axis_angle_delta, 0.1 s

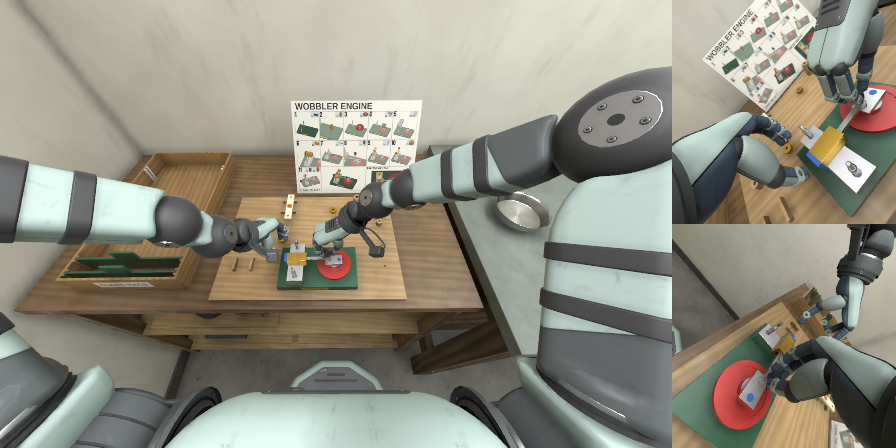R 412 19 106, 1 1 -100, -2 100 1, 6, tips 13 29 104, 20 49 105, 4 47 105, -8 36 47. L 420 141 123, -3 -15 -99, -98 18 0, 43, tips 13 -11 105, 20 -67 106, 5 -68 105, -8 -34 55. Base. Head 0 53. Camera 129 1 596, 60 0 -80, 0 -100 0

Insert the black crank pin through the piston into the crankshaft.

right position: 0.0 0.0 -0.2; gripper: 0.0; thumb: 0.1 0.8 -0.2; index: -0.1 -0.5 -0.2; middle: 0.1 -0.3 -0.2; ring: 0.0 0.0 0.0
left position: 0.0 0.0 0.0; gripper: 4.4; thumb: 0.0 0.0 0.0; index: 0.0 0.0 0.0; middle: 0.0 0.0 0.0; ring: 0.0 0.0 0.0
base: 0.0 0.0 0.0
